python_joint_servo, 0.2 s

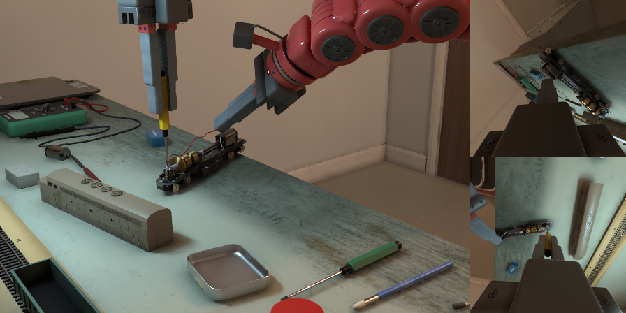R joints 48 29 -30 -3 -3 -26 -85, 655 -189 970, 0 0 -100, 99 15 0, 10. L joints -41 6 10 19 51 -19 -172, 527 -247 909, 23 -75 -62, 45 65 -61, 0. Torso joints 830. Camera 991 447 1140, -54 -78 -32, -82 58 -3
right.servo_j([0.829, 0.502, -0.529, -0.044, -0.056, -0.455, -1.485])
right.gripper.move(0.010)
left.servo_j([-0.721, 0.112, 0.167, 0.340, 0.893, -0.330, -2.999])
left.gripper.move(0.000)
torso.move(0.830)

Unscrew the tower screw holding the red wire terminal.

right.servo_j([0.825, 0.501, -0.526, -0.044, -0.057, -0.454, -1.487])
right.gripper.move(0.001)
left.servo_j([-0.724, 0.113, 0.167, 0.337, 0.890, -0.330, -3.002])
